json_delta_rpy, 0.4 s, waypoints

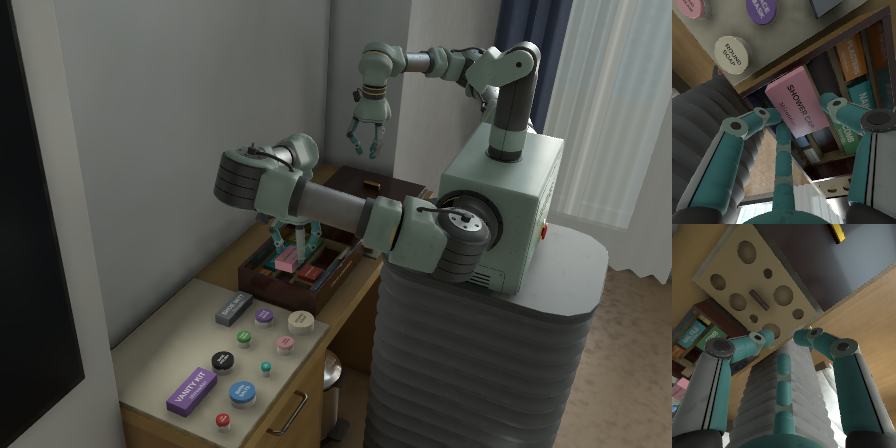R 419 -339 227, 0 0 -100, -94 -34 0, 26, tips 0 -21 147, 18 10 147, -18 10 147. L 415 45 131, -9 3 -100, 100 0 -9, 34, tips 0 51 147, 11 -6 147, -10 -6 147. Base. Camera -150 1165 985, 34 -78 -52, -90 -42 5

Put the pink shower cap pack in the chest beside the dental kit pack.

{"right": {"position": {"x": 0.3, "y": 0.9, "z": 0.3}, "thumb": {"thumb_x": 0.0, "thumb_y": -0.5, "thumb_z": 0.2}, "index": {"index_x": 0.3, "index_y": 0.1, "index_z": 0.1}, "middle": {"middle_x": -0.3, "middle_y": 0.1, "middle_z": 0.1}}, "left": {"position": {"x": -9.4, "y": -14.1, "z": -67.6}, "rotation": {"roll": -0.4, "pitch": 0.6, "yaw": 0.0}, "grip": 0.13, "thumb": {"thumb_x": 0.0, "thumb_y": -3.3, "thumb_z": -0.2}, "index": {"index_x": -0.6, "index_y": 2.3, "index_z": -0.6}, "middle": {"middle_x": 0.6, "middle_y": 1.7, "middle_z": -0.5}}}
